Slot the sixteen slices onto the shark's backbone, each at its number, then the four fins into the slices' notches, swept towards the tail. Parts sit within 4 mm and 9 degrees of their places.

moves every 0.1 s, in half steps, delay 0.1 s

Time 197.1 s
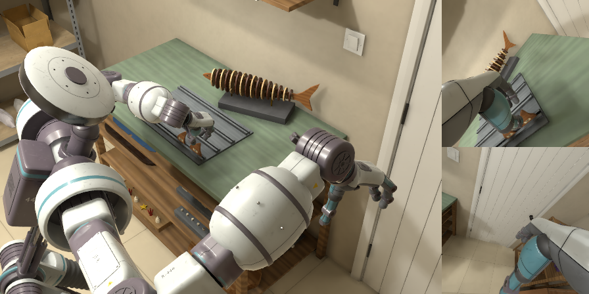C540 R568710442501600500591499541119t521486652i530630654m506630655e460697366 L471811625484595527423505436031t521468653i530416655m505417654e379782674

hold
hold
L498516504t500495500i500505500m500504500
L496532508t500494500i500506500m500505500
L494548510t500494500i500506500m500505500
L494552510t500495500i500506500m500505500
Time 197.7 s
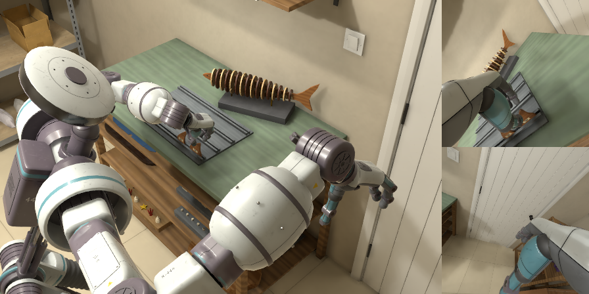C540 R568710442501600500591499541119t521486652i530630654m506630655e460697366 L471815626484595527423505436024t521464653i530420655m505420655e377783674

L494548508t500496500i500506500m500505500
L494536506t500496500i500506500m500505500
L496522504t500496500i500507500m500505500
L498510502t500495500i500507500m500505500
Lt500495500i500507499m500505500
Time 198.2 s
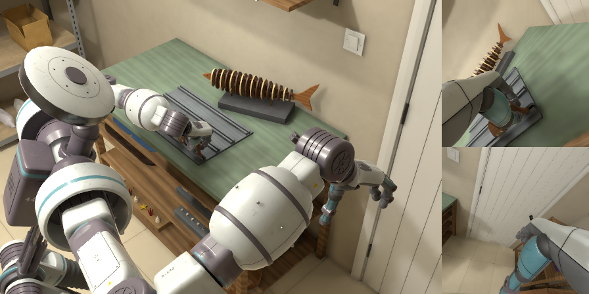C540 R568710442501600500591499541119t521486652i530630654m506630655e460697366 L469825627484595527423505436009t522458653i530429655m505427655e372785673

L500500500t500495500m500505500
Lt500500499i500502499m500505500
Lt500493498i499506498m500501499
Lt501486496i499510497m501502498
Lt502481493i499513495m501503497
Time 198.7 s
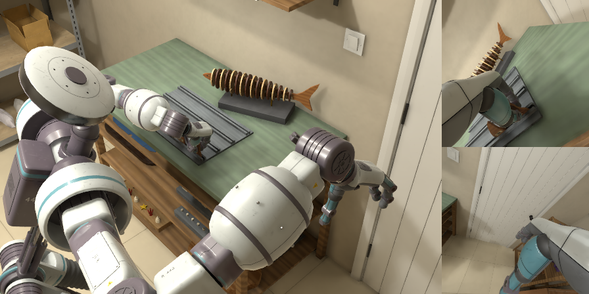C540 R568710442501600500591499541119t521486652i530630654m506630655e460697366 L469825627484595527423505436003t522456654i530433655m505433655e372785673

Lt502483494
L500496500t502483494i499514495m500506498
L500486500m500505498
L500478500
L502474504e502484506
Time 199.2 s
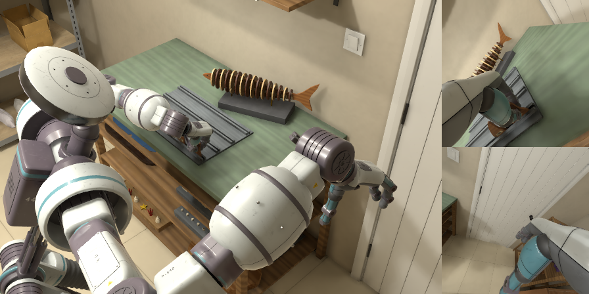C540 R568710442501600500591499541119t521486652i530630654m506630655e460697366 L469824628484595527423505436001t521454653i529434655m506433654e372785673

L506474510
L516474526
L528474544
L538466564
L546458576
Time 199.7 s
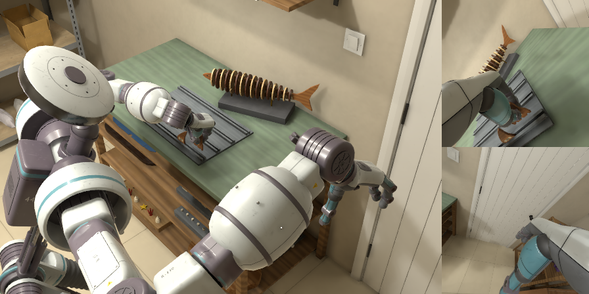C540 R568710442501600500591499541119t521486652i530630654m506630655e460697366 L472817633484595527423505436001t521455653i529434655m506433654e372781674

L550452582e502464512
L552450582500498498500
L552448582500494498500
L552450580500488498500
L552450580500482498500
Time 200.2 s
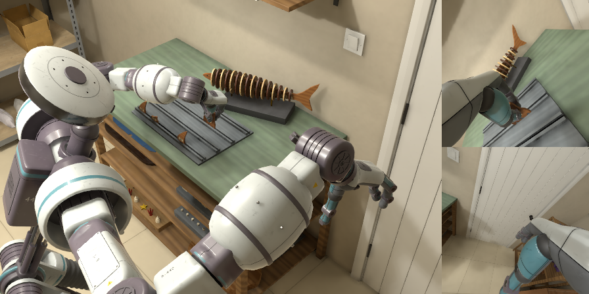C540 R568710442501600500591499541119t521486652i530630654m506630655e460697366 L485805654483595526425505434001t521455653i529434655m506433654e374773677

L552452582500478498500
L554450582502476498500e556486496
L554452582502476500500e560480496
L554454584502476500500e564482492
L554456584502476498500e562482490
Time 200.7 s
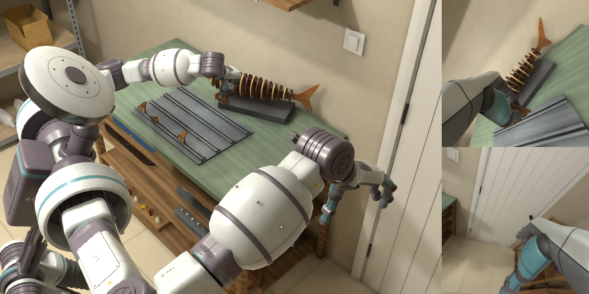C540 R568710442501600500591499541119t521486652i530630654m506630655e460697366 L499792675479595521439504421001t521455653i529434655m506433654e387770676

L554460586502478498500e562480488
L554464588504480498500e560478488
L552470586504486498500e556478488
L548476582502492500500e548478488
L542486574e538478490
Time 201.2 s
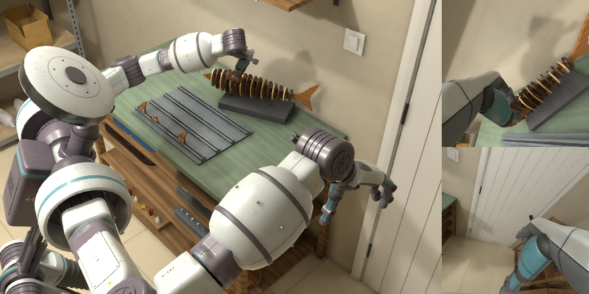C540 R568710442501600500591499541119t521486652i530630654m506630655e460697366 L513782698476595517454504411001t521455653i529434655m506433654e404765673

L536494564e530486490
L526504548504500498500
L518508532
L508514516
L502516506
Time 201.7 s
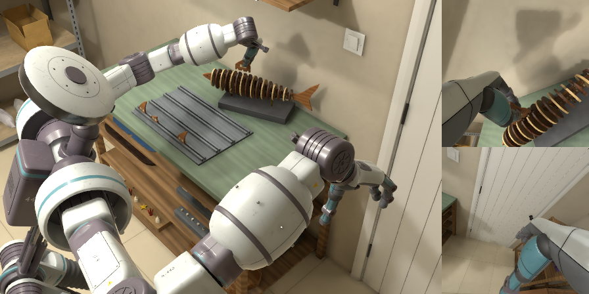C540 R568710442501600500591499541119t521486652i530630654m506630655e460697366 L521781713475595517456504410001t521455653i529434655m506433654e412761671

hold
hold
hold
hold
hold
hold
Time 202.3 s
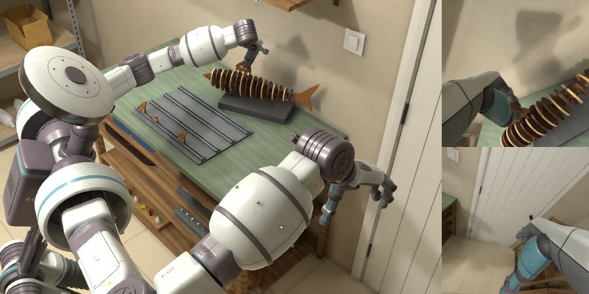C540 R568710442501600500591499541119t521486652i530630654m506630655e460697366 L522783713476595518456505411001t521455653i529434655m506433654e412762671

hold
L500502500500500498500
L500502500502500496500
L500504500502500494500
L500504500502498494500
L500512500
L500520500
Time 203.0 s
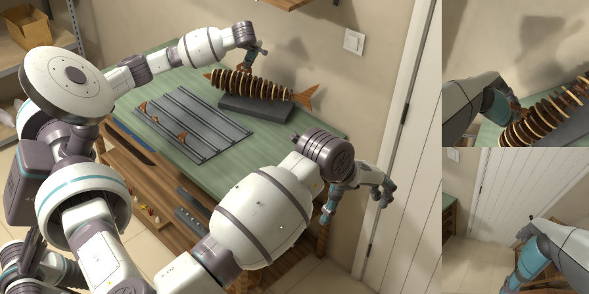C540 R568710442501600500591499541119t521486652i530630654m506630655e460697366 L522784713480596519457508410001t521455653i529434655m506433654e410763671

L500524500
L500520500m500503499
L500514500
L500510500
L500506500
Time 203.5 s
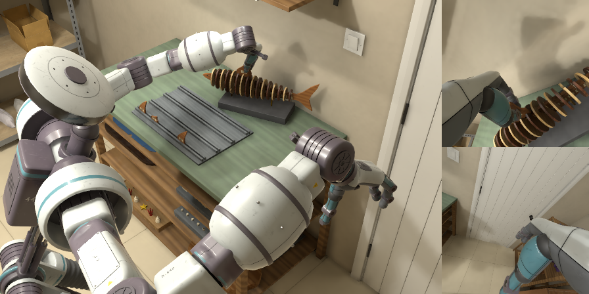C540 R568710442501600500591499541119t521486652i530630654m506630655e460697366 L522789713479596519457508410001t521454653i529434655m506432655e409766671

hold
hold
L500502500t502487496i500510496
Lt501496499i500503499m500501500
L500502500t500501500i500499500m500499500
hold
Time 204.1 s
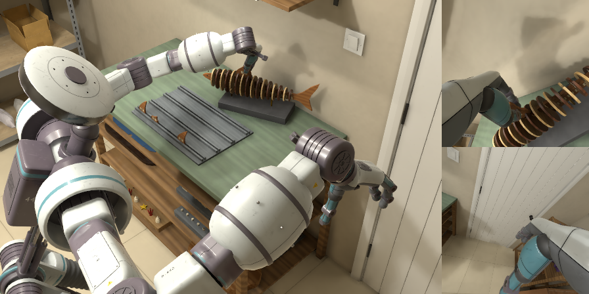C540 R568710442501600500591499541119t521486652i530630654m506630655e460697366 L522789713479596519457508410001t521455653i529434655m506432655e409766671

Li500499500m500499500
L500498500t500501500m500499500
L502484498t500503500i500497500m500497500
L504468498t500507500i500488501m500493500
L508448496t501509500i500486500m500491500e514472500
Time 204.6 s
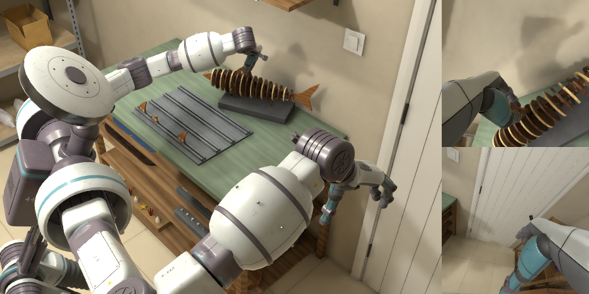C540 R568710442501600500591499541119t521486652i530630654m506630655e460697366 L522789713479596519457508410006t521458653i529432656m505430655e409766671

L510438494t501510500i500487500m500489500e518466500
L508442494i501494499m500492500
L502460494t500503500
L480480494t500500499
L454500490t500499500
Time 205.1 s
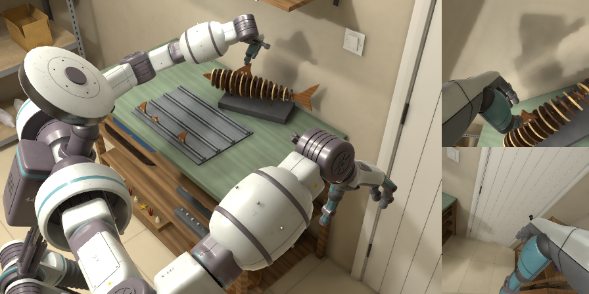C540 R568710442501600500591499541119t521486652i530630654m506630655e460697366 L524775712479596519457508410031t521469653i530417655m505417655e413759670

L424518484
L406522478e406518528
L394530476e392514528
L392534474e388508524
L392538472496504500500
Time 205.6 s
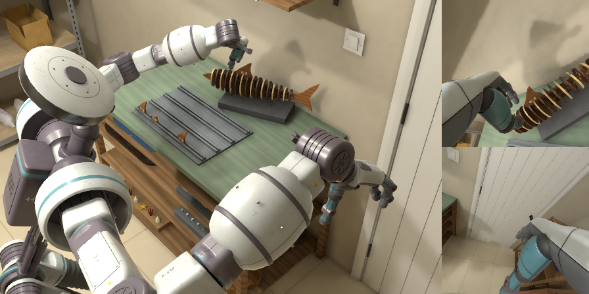C540 R568710442501600500591499541119t521486652i530630654m506630655e460697366 L504779707480596520457509410031t522468653i530417655m505417655e393763676

L394540472494508498500
L392544472492514494500
L392544474488520492500
L394542474486524490500
L400542474486524490500
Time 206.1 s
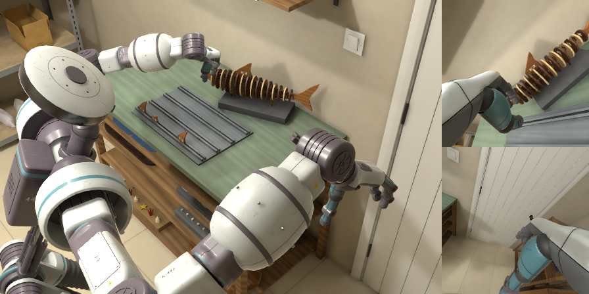C540 R568710442501600500591499541119t521486652i530630654m506630655e460697366 L477790700486597518448508415031t522468653i530417655m505417655e357761680

L404544474486524488500
L406544474486526488500
L404546472486526488500e366370452
L400548470488524488500e382378442
L398552470488518490500e402394440
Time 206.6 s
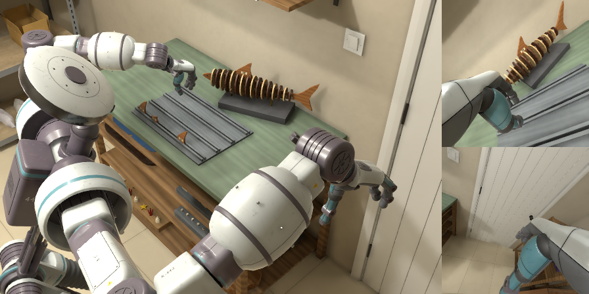C540 R568710442501600500591499541119t521486652i530630654m506630655e460697366 L452802693498600510431506428031t522468653i530417655m505417655e319735672

L400552472492512494500
L410550474494506496500
L422544474
L438534478
L454524484
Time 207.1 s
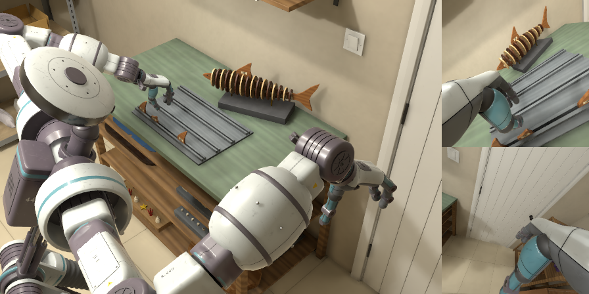C540 R568710442501600500591499541119t521486652i530630654m506630655e460697366 L428814685504600504424506435031t522468653i530417655m505417655e301713659

L472518492
L488518496
L498514500
hold
L500502500
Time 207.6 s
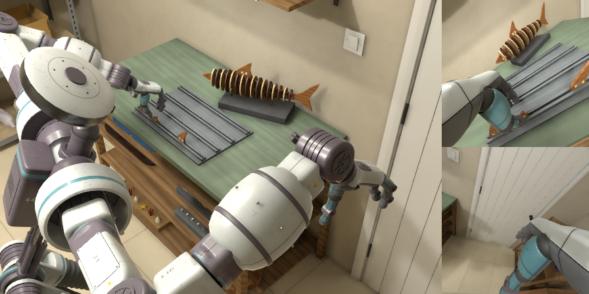C540 R568710442501600500591499541119t521486652i530630654m506630655e460697366 L422819682504600504424506435031t522468653i530417655m505417655e298711656

hold
hold
hold
hold
L502510500t500498500i500504500m500503500
L500522500t500495500i500507500m500506500
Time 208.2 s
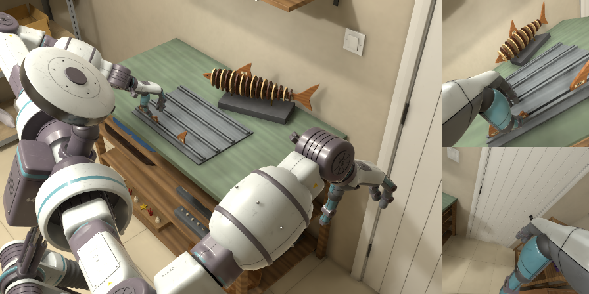C540 R568710442501600500591499541119t521486652i530630654m506630655e460697366 L422820682504600504424506435031t522468653i530417655m505417655e298711657

L500534500t500495500i500507500
L500536502t500495500i500507500m500506500
L500532502t500495500i500507500m500506500
L500524500t500495500i500507500m500506500
L500514500t500495500i500508499m500506500
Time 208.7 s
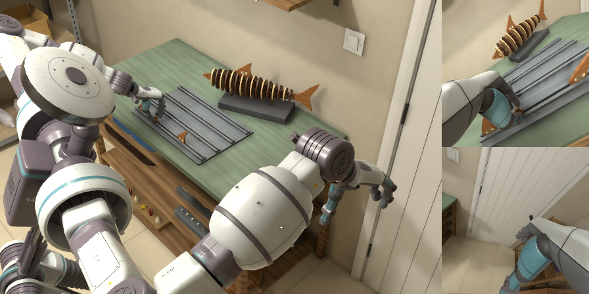C540 R568710442501600500591499541119t521486652i530630654m506630655e460697366 L422827683504600504424505435015t522461653i530426655m505425655e300715659

L500506500502500502500t500495500i500507499m500506500
L500502500t499495500m500506500
L500500498500500500500t500499499i500502499m500501499
Lt500493498i499505498m501501499
Lt501487495i499509496m501503497
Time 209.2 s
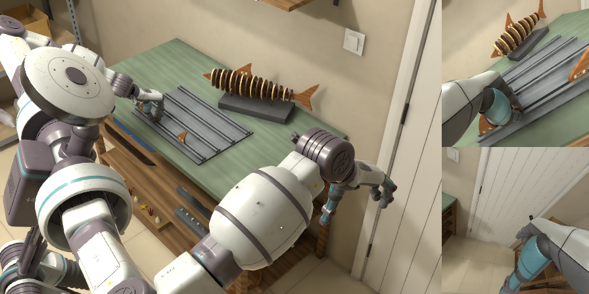C540 R568710442501600500591499541119t521486652i530630654m506630655e460697366 L422829682503600504424505435003t521456654i530433655m505432655e301716660

L500500500t502484494i499512495m501505497
Lt502485495
hold
L500496500
L500486500
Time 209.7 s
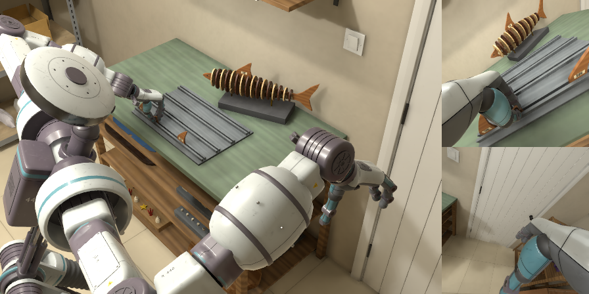C540 R568710442501600500591499541119t521486652i530630654m506630655e460697366 L422829682504600504424505435001t522455653i529434654m506433654e301716660

L500476500m500504499
L504474500
L516476502
L540478506
L564476510
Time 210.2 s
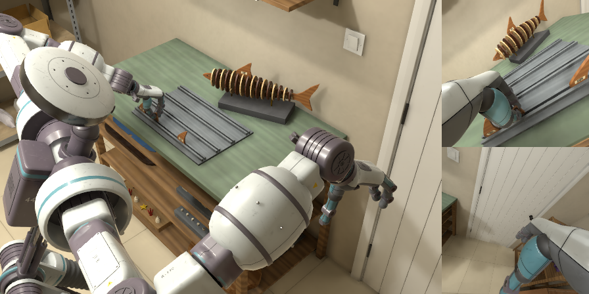C540 R568710442501600500591499541119t521486652i530630654m506630655e460697366 L423824683504600504424506435001t521455653i529434654m506433654e300714659

L586472510e542558538
L600466508
L608462508500498500500
L608462506500494500500
L608462504502490500500
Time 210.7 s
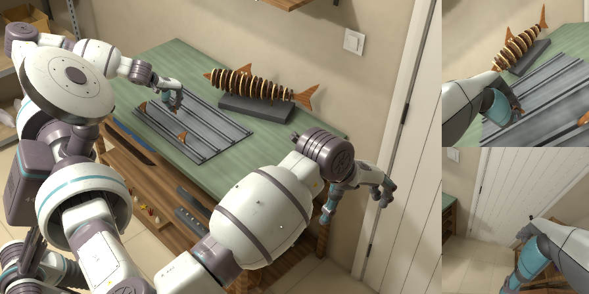C540 R568710442501600500591499541119t521486652i530630654m506630655e460697366 L445816685503600504425505434001t521455653i529434654m506433654e312729669

L608460504502488500500
L608460504502488498500
L608462504502486498500e610576526
L608462502502486500500e622570520
L610460502502486500500e626562514
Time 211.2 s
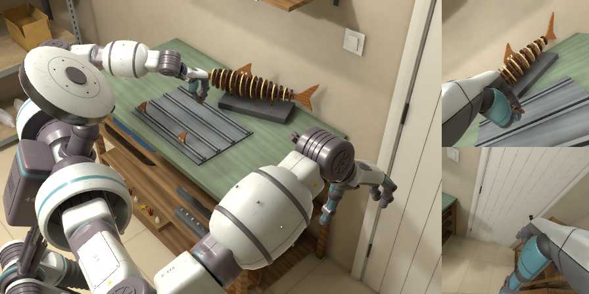C540 R568710442501600500591499541119t521486652i530630654m506630655e460697366 L473806686503600504432505427001t521455653i529434654m506433654e337751678

L608464504502484500500
L610462506502484498500
L610464506502484498500
L608466506502484500500
L610468508504484500500e632512480
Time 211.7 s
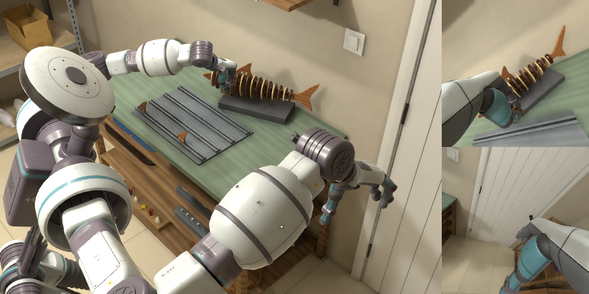C540 R568710442501600500591499541119t521486652i530630654m506630655e460697366 L502796687503600504442505418001t521455653i529434654m506433654e372765679

L612470510504484498500e626500476
L612474512504486498500e622496470
L610480516502488500500e616490466
L608484522502490498500
L604488526504492498500t503485495
